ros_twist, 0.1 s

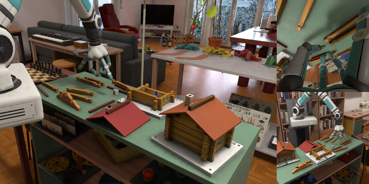R 518 369 90, 14 5 -99, 92 35 15, 21, tips 0 -19 146, 113 -36 129, 11 15 146, -11 15 146, -112 -37 130. Base. Camera 87 -694 470, 49 78 -39, 85 -52 3

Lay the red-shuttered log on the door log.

twist: {linear: {x: -0.059, y: 0.220, z: -0.022}, angular: {x: 0.04, y: -0.13, z: 0.04}}
gripper: {position: 0.022}
thumb: {thumb_x: 0.000, thumb_y: 0.000, thumb_z: 0.000}
index: {index_x: 0.000, index_y: 0.000, index_z: 0.000}
middle: {middle_x: 0.000, middle_y: 0.000, middle_z: 0.000}
ring: {ring_x: 0.000, ring_y: 0.000, ring_z: 0.000}
little: {little_x: 0.000, little_y: 0.000, little_z: 0.000}
cmd_vel: {linear: {x: 0.000, y: 0.000}, angular: {z: 0.00}}
